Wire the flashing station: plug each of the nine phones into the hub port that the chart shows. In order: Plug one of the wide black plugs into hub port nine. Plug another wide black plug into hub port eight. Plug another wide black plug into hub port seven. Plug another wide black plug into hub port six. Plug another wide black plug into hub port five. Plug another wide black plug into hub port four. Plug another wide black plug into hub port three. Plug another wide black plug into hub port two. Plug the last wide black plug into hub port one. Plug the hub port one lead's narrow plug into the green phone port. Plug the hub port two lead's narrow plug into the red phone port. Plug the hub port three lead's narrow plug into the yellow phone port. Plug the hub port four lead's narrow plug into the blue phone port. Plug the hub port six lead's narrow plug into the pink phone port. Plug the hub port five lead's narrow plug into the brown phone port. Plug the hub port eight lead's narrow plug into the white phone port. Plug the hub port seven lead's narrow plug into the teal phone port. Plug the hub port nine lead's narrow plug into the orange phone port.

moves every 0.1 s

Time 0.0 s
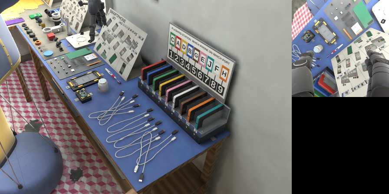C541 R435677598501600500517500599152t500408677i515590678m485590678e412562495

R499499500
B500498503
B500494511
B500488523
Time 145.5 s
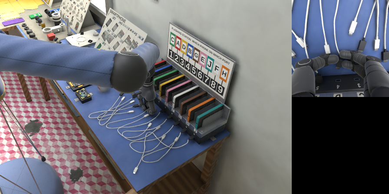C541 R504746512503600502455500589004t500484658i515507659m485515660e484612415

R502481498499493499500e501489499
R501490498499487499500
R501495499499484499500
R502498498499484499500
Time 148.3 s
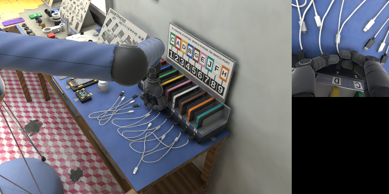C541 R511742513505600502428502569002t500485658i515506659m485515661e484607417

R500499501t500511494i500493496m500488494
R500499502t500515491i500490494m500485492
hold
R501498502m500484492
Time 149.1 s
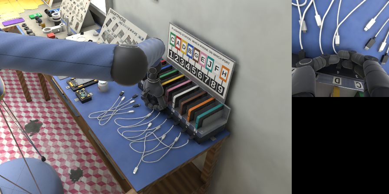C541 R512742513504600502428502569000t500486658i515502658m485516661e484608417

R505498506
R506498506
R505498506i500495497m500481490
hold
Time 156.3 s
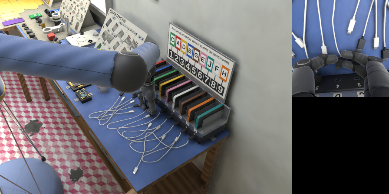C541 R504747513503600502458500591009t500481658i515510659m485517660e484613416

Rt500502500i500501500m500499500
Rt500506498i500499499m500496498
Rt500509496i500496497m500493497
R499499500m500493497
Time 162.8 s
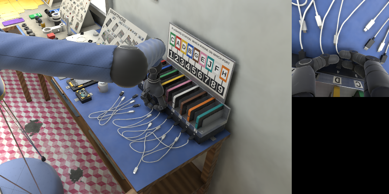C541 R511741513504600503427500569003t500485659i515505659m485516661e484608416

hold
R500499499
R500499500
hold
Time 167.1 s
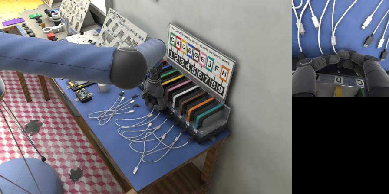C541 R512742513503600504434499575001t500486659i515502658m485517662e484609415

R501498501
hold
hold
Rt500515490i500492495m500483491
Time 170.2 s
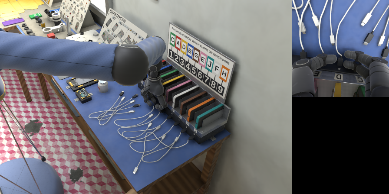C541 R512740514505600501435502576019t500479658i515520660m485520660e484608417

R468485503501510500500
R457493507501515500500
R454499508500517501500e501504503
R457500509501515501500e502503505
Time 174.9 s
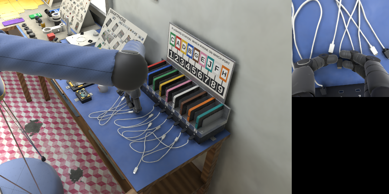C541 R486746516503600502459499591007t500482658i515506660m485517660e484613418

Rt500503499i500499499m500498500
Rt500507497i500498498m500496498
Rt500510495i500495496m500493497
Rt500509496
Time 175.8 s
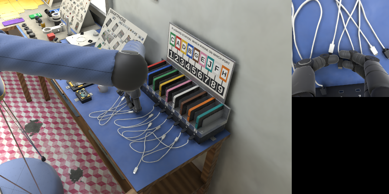C541 R486747516503600502459499591004t500484658i515505659m485517659e484613418

R504489501
R508480503499499500500
R510481505499494499500
R509490504499488499500t500506497i500496498m500494498
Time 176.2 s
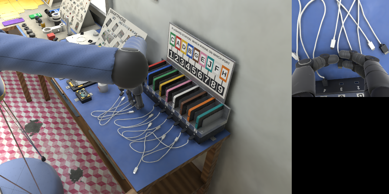C541 R489741517503600502456500590003t500484658i515505659m485516660e484610418

R510496504499485499500t500504498i500498499m500496499
R511498505499484499500i500497499m500495499
R511499505499484498500i500498499m500496499
R511498504500485498500i500497498m500496498e502496505
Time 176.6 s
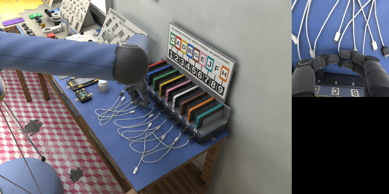C541 R493741519504600501439502579004t500484659i515505660m485516661e485609421

R511499504500490499500t500505498i500496498m500495498
R512499505500495499500
R508500504t500506497m500494497
Rt500507496i500495497
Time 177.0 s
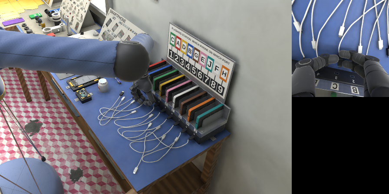C541 R499741521505600501430503571004t500484659i515505660m485516661e485608423

Ri500494497m500494497
Rt500508496m500493497
Ri500494496
Rt500509495i500494496m500492496
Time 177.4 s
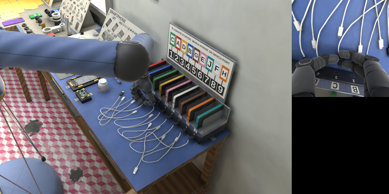C541 R499741521506600501430503571003t500484659i515505660m485516661e485608423

Ri500493496
R500498502502504500500
R502496503505509500500
R504495503506512500500
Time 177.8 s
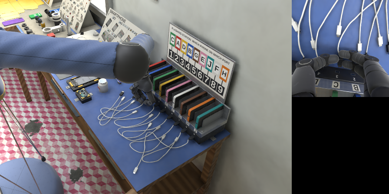C541 R499741522506600504434501575003t500485659i515504660m485516661e485609421

R505495503507513500500
R505496504505509500500
R505497504
R503498504
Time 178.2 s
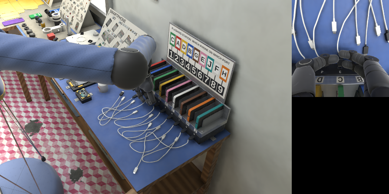C541 R502740523506599510444495583003t500485659i515504660m485516661e484610417

R501499503
hold
hold
hold
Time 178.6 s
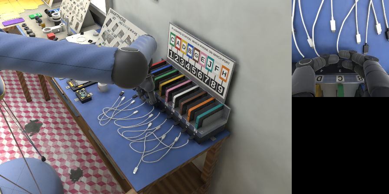C541 R503740524506599510444495583003t500485659i515504660m485516661e484610417

R500500500
R501502501
R502502502
R502500502
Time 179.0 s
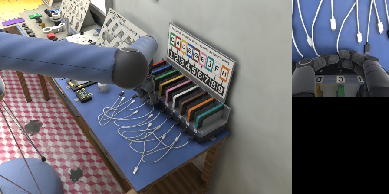C541 R503741524506599510444495583003t500485659i515504660m485516661e484611418

hold
R500499501
R500499501
hold
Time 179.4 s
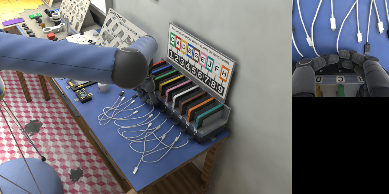C541 R503741524506599510444495583003t500485659i515504660m485516661e484611418

Rt500510494i500493496m500491496
Rt500514492i500490494m500488494
R500498501t500514491i500489493
Rm500487494
R501498501t500514491
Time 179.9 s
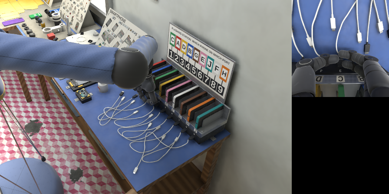C541 R503741524506599510444495583002t500485659i515503660m485516661e484611418

R501498502
R501498502
R501499502
hold
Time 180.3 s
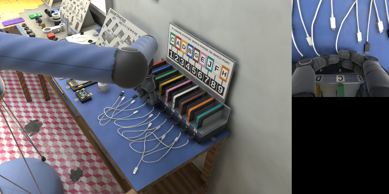C541 R504741525506599510444495582002t500485659i515503660m485516661e484611418

hold
Rt500515490m500486493
R502499502t500517489i500488492m500485492
R503498502e501499504
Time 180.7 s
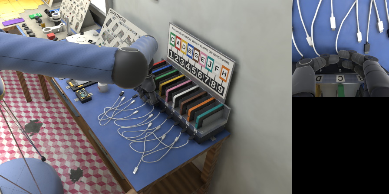C541 R504741525506599510444495582002t500485659i515503660m485516661e484611419

R504498503e501497505
R504499503e501499505
R505498504e501501505
R505499504
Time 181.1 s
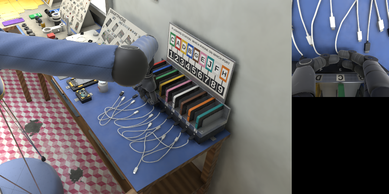C541 R504741525506599510444495582001t500485659i515503660m485516661e485610420

R505499504
R504498503
R503498503
hold
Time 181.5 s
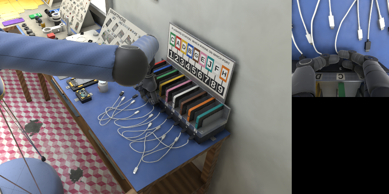C541 R505741526506599510443495582001t500485659i515503660m485516661e485610420

hold
R501498501
R499498500t500511493i500496496m500489495
R498498501497501498500t500501498i500508499m500498498
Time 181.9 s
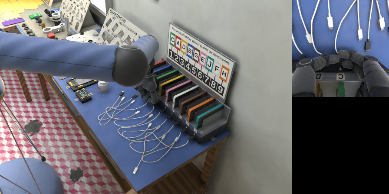C541 R505741526506599510444495582002t500485659i515503660m485516661e485610420

R498498501494500497500t500495499i500515500m500503499
R499498502495500497500t500494499i500515500
R499497501t500494501m500504500
Rt500497500i500504500m500502500
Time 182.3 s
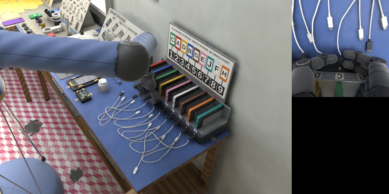C541 R505741526510599505444502583016t500480659i515519660m485518660e485609424

hold
R498497500t500499500i500501500m500501500
R494490500499499500500
R488483501499498500500m500501500
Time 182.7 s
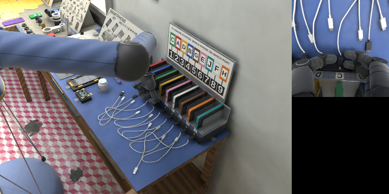C541 R505739526510599504443502582019t500478659i515520660m485520660e485609424

R477487508499494501500
R467496516499490503500e503500514
R463502522499488503500e503502521
R465503521499488503500e503501521
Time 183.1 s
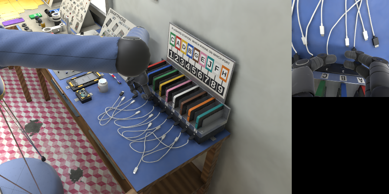C541 R495737530507600504435501576020t500478659i515520660m485520660e486607429

R472502517499490503500
R481500512500493502500
R489500505500496501500
R495499501
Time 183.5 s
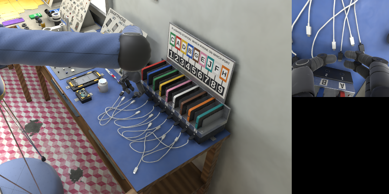C541 R485738536504600504426500567020t500478659i515520660m485520660e486608434

hold
hold
R501508502499501501500
R502517503
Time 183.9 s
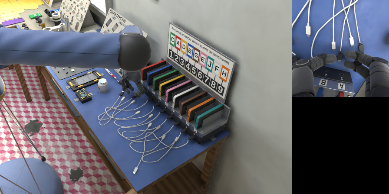C541 R484739536503600504426500567020t500478659i515520660m485520660e486608435

R500520503499500501500
R499514501
R498507499
R498503498
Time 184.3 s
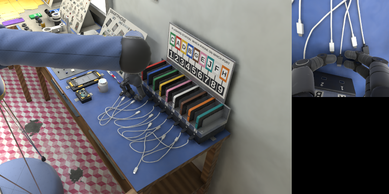C541 R485746537502600503426500567020t500478659i515520660m485520660e487612438

R497501498
R496500497
hold
R498500499
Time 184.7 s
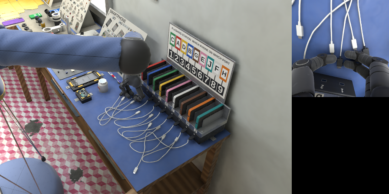C541 R484747536502600503426500567019t500478658i515520660m485520660e486613437

hold
hold
R498499499i500501501
R497498499
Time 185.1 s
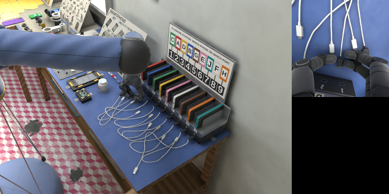C541 R484747536502600503426500567019t500478658i515520660m485520660e486613437

R497499499
R498500500
hold
hold
Ri500501501
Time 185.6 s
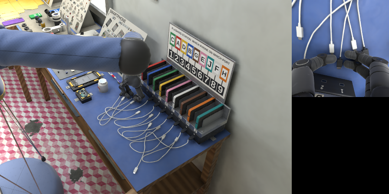C541 R483746536502600503426500567019t500478659i515520660m485520660e486613436

hold
Rt500505500i500496500m500495500
Ri500495500
Rm500495500
Rt500503500i500496500m500495500
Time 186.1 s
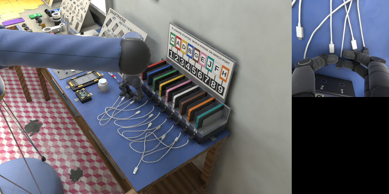C541 R483747535502600503426500567011t500482658i515516660m485516660e486613436

Rt500498501i500496501m500500499
Rt500498500i500496500
Ri500495500m500501499
Ri500495500
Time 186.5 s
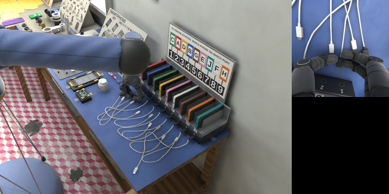C541 R483747536502600503426500567009t500481658i515511659m485516659e486613436

hold
Ri500496501
Ri500496501
Ri500496501
